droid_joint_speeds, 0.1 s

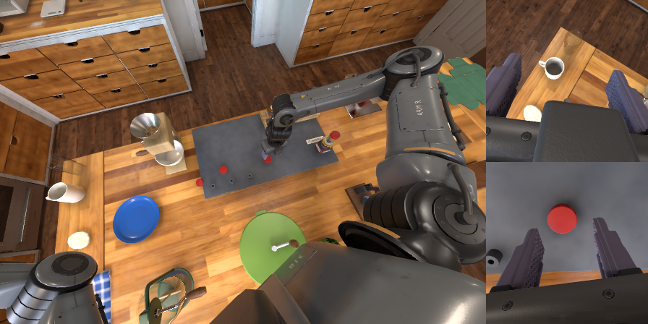R joints 89 64 -118 117 -64 -13 -24, 363 -333 994, 0 0 -100, -26 -96 0, 54. L joints 64 10 22 83 10 -104 -33, 685 472 1423, 71 0 -70, 0 -100 0, 94. Torso joints 581. Base. Head -39 69. Camera 203 -35 1688, 28 -23 -93, -63 -77 0

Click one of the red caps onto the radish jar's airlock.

[-0.10, -0.09, -0.01, -0.04, 0.09, -0.06, 0.03, 0.42, 0.01, 0.01, 0.00, -0.01, 0.00, 0.00, 0.00, 0.00, 0.001, 0.000, 0.000, 0.00, 0.00, 0.00]
